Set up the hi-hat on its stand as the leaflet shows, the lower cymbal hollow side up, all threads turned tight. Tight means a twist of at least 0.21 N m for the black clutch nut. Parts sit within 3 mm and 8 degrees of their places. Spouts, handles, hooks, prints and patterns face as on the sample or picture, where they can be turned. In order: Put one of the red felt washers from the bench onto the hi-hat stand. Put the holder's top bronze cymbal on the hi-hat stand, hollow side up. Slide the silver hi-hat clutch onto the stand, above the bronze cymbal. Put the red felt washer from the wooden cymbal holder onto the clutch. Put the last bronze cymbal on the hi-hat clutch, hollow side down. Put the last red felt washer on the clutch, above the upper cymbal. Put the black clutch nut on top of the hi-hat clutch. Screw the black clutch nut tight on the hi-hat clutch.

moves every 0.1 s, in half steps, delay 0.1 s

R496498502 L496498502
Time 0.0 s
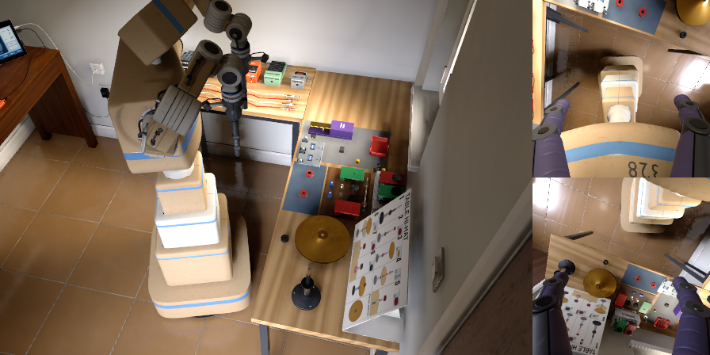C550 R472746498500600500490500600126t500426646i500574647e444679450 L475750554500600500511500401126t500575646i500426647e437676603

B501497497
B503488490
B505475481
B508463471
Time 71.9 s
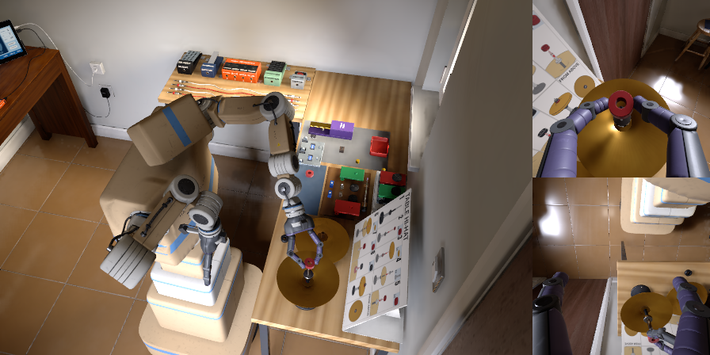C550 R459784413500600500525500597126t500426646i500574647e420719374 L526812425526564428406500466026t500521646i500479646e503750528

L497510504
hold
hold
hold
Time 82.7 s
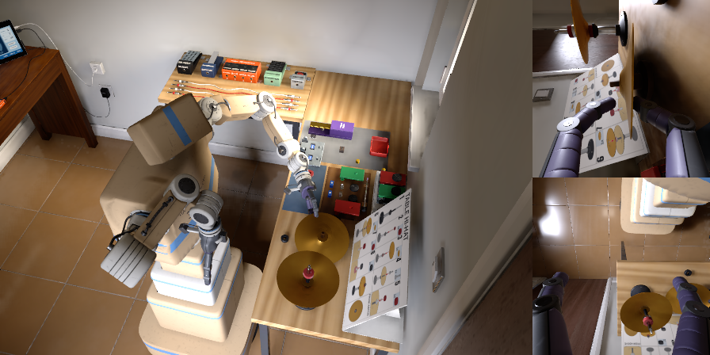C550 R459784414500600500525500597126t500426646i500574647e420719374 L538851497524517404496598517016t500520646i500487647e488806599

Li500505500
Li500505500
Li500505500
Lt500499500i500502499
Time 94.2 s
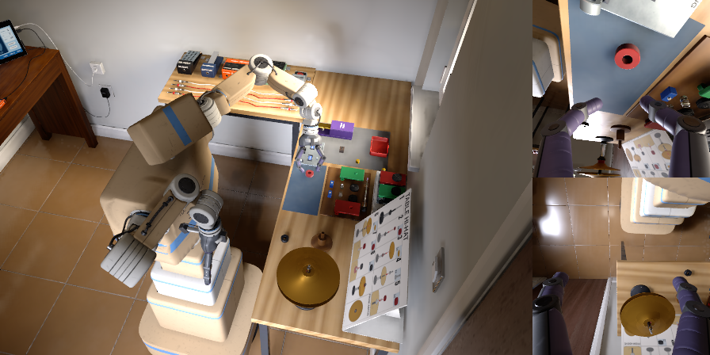C550 R459784414500600500525500597126t500426646i500574647e420719374 L537851559500586449599505509046t500531646i500469646e486770610

L499500540507514492500
L499498516505506496500
hold
hold
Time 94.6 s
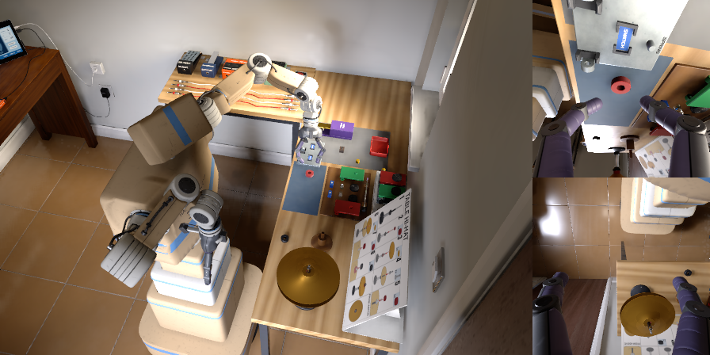C550 R459784414500600500525500597126t500426646i500574647e420719374 L537852567500588453600500500046t500531646i500469646e485770610

hold
hold
L497516488
L497534479
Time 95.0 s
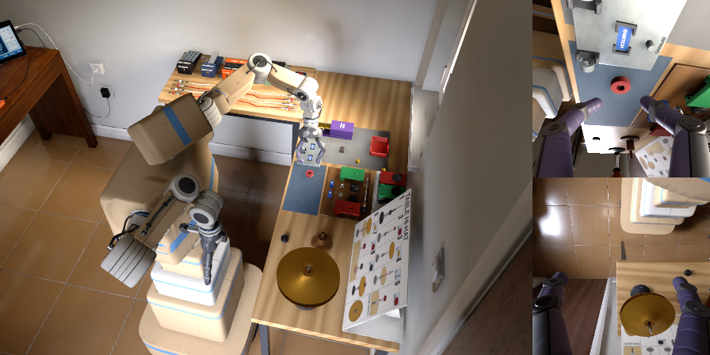C550 R459784414500600500525500597126t500426646i500574647e420719374 L537853566500588453600500500046t500531646i500469646e486770610

L498540477
L499536479
L498528481
L496520487
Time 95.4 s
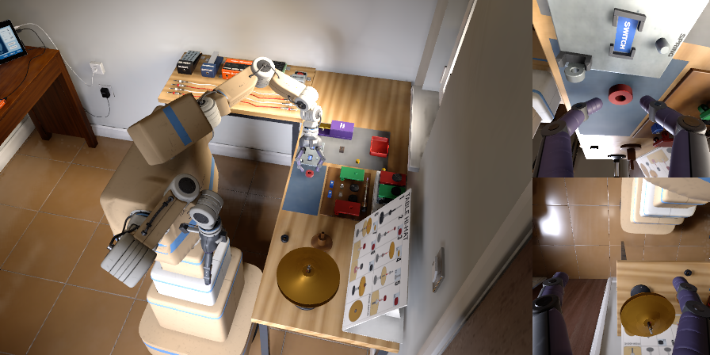C550 R459784414500600500525500597126t500426646i500574647e420719374 L537862561500588453600500500046t500531646i500469646e489773608

L497510493
hold
hold
Lt500495500i500505501
hold
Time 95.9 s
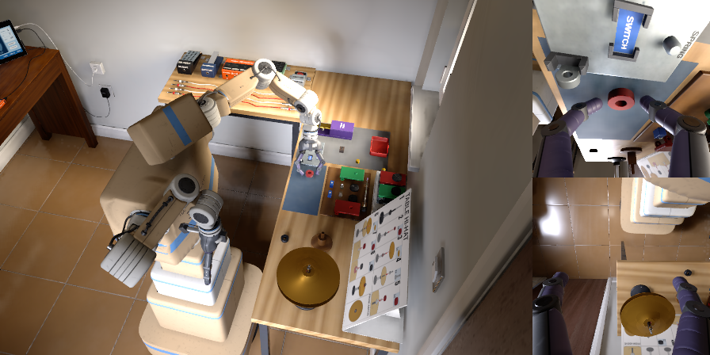C550 R459784414500600500525500597126t500426646i500574647e420719374 L537863561500588453600500500045t500531646i500469646e489774608

Lt500494500i500505500
Lt500494500i500506500
Lt500494500i500506500
Lt500494500i500506500
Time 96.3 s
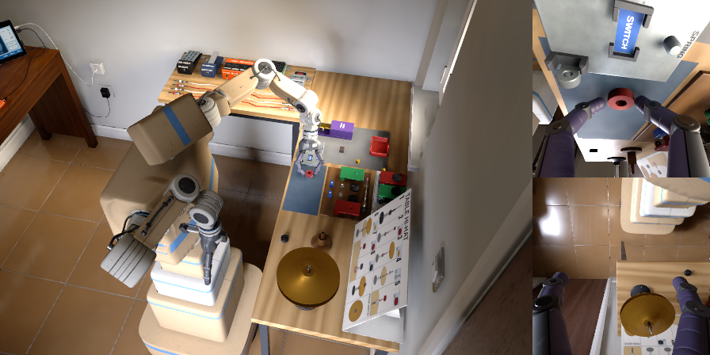C550 R459784414500600500525500597126t500426646i500574647e420719374 L537863561500588453600500500032t500523646i500474647e489774608

Lt500494500i500506500
Lt500498499i500504499
Lt500496498i500508497
hold
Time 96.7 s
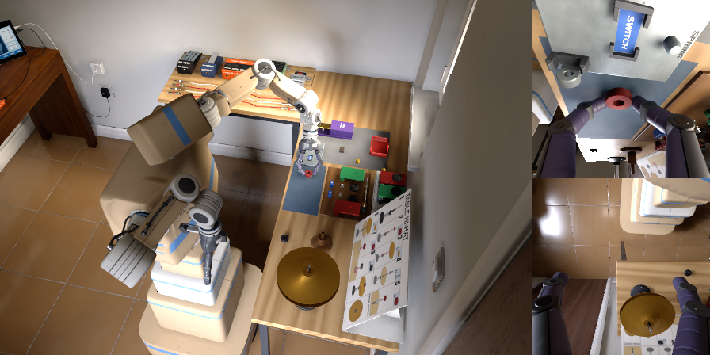C550 R459784414500600500525500597126t500426646i500574647e420719374 L537863561500588453600500500028t500521646i500476647e489774608

Lt500495499i500508498
Lt500496499i500506499
hold
L497498499i500505499
hold
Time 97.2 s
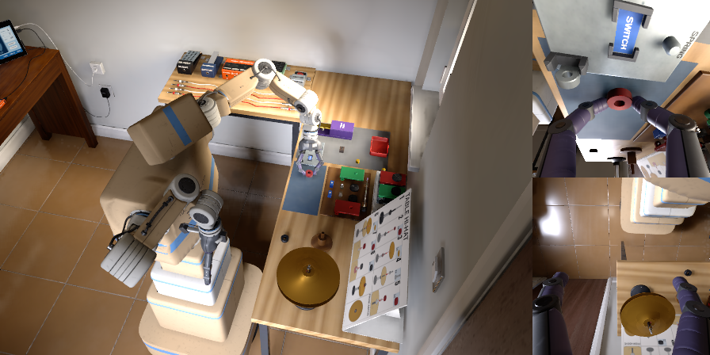C550 R459784414500600500525500597126t500426646i500574647e420719374 L537863561500588453600500500027t500520646i500477646e489774608

L497494499
L497482499
L499464498
L499444498
L497432499
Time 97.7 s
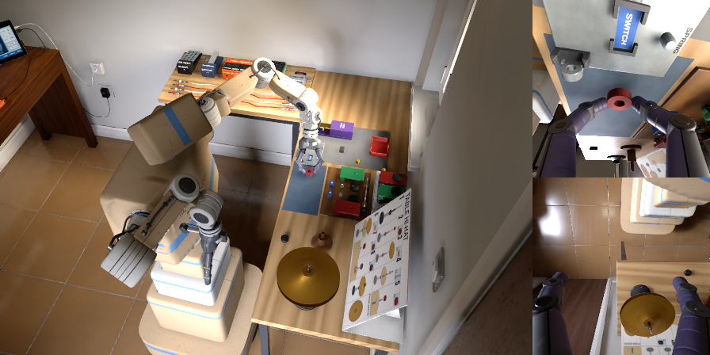C550 R459784414500600500525500597126t500426646i500574647e420719374 L537859561501588453600500500026t500520646i500477646e488772609

L497424499
L496424497
L497442499
L499460498
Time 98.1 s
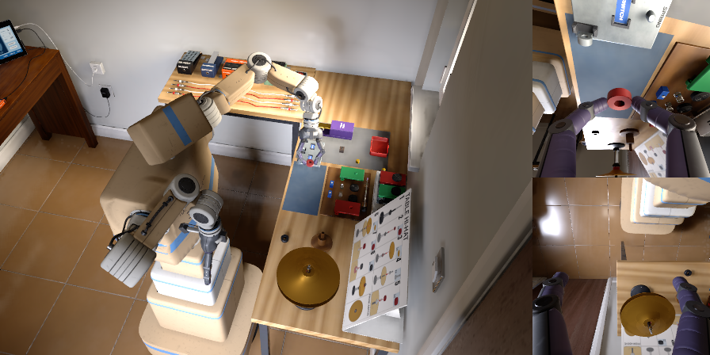C550 R459784414500600500525500597126t500426646i500574647e420719374 L537844561501588453600499501026t500520646i500477646e485767610

L499478498t500496499
hold
hold
hold
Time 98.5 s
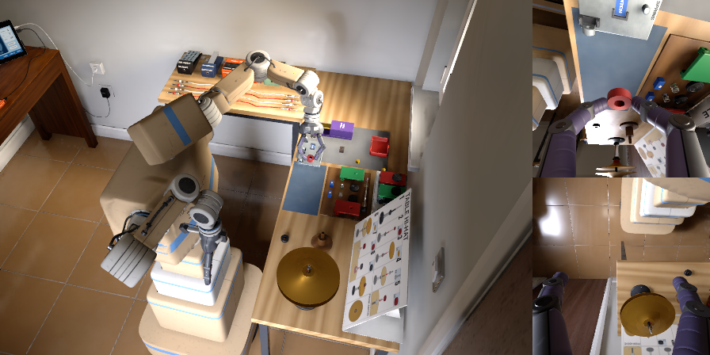C550 R459784414500600500525500597126t500426646i500574647e420719374 L537841561501588453600500500026t500520646i500477646e485766610

B501499496
B502495485
B504490469
B506485453
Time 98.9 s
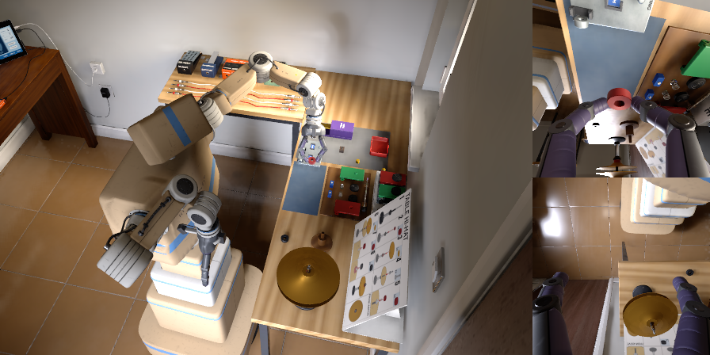C550 R456784410500600500530500595126t500426646i500574647e415719372 L541841553498588453600500496026t500519646i500477646e491766604

B508482442
B509479434
B510478429
B509478431
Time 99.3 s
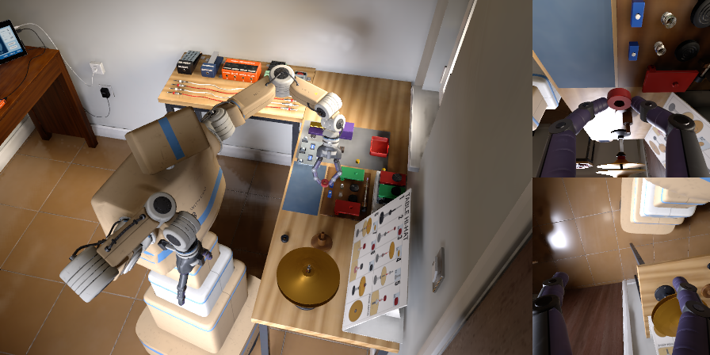C550 R442784394500600500547500588126t500426646i500574647e394719365 L552841519489588454597500477026t500519646i500477646e513766579

B508480438
B507483448
B506487459
B504493475
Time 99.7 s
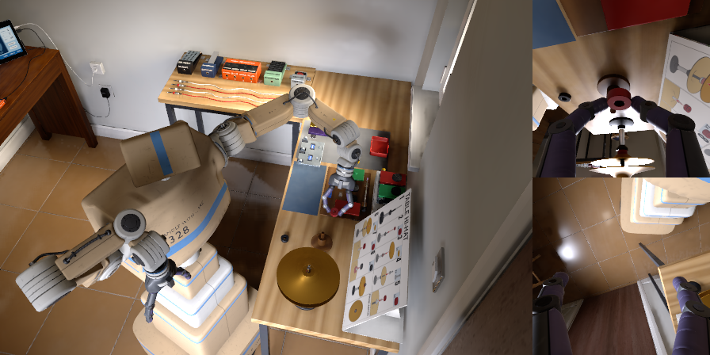C550 R427784383500600500561500580126t500426646i500574647e376719362 L556840489482588457592500462026t500519646i500477646e527766554

hold
hold
hold
hold
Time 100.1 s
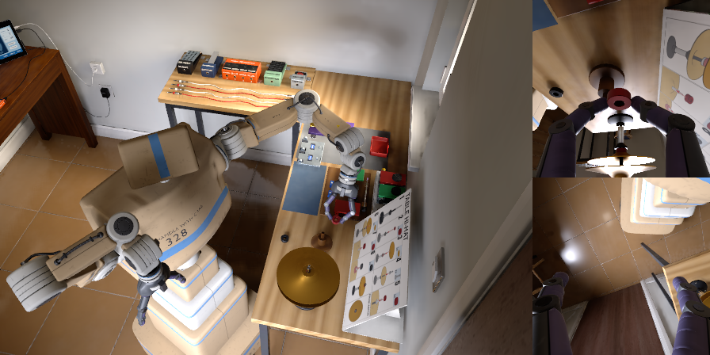C550 R426784382500600500562500579126t500426646i500574647e374719362 L556841486482588457592500461026t500519646i500477646e528766552

hold
hold
hold
hold
L490488483
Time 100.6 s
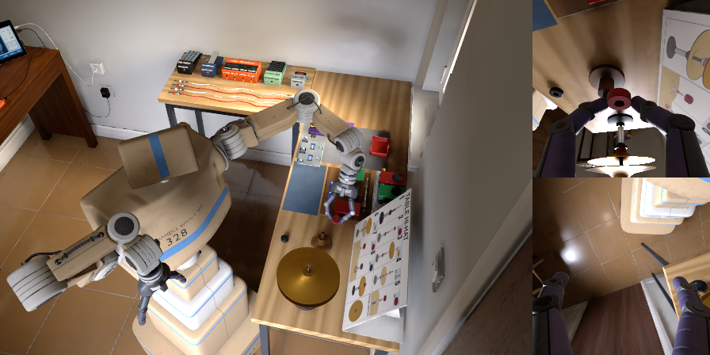C550 R426784382500600500562500579126t500426646i500574647e375719362 L556841486482588457592500461026t500519646i500477646e528766552

L479476461
L471462439500498500500
L464450424
L460442417500498500500
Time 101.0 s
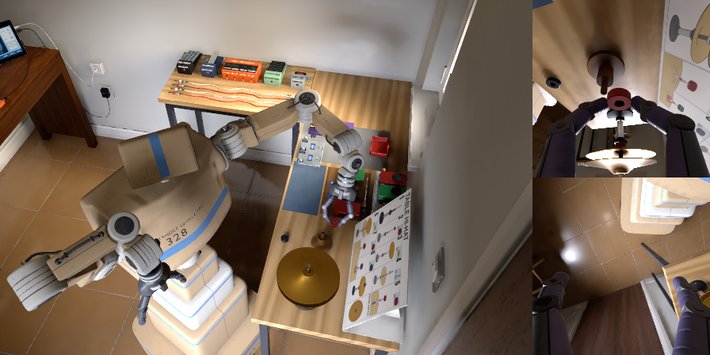C550 R426784382500600500562500579126t500426646i500574647e375719362 L552835477482588457592500462026t500519646i500477646e530764548

L459438415500498500500
L458434413
L457434416498498501500e507460446
L457432414498498501500
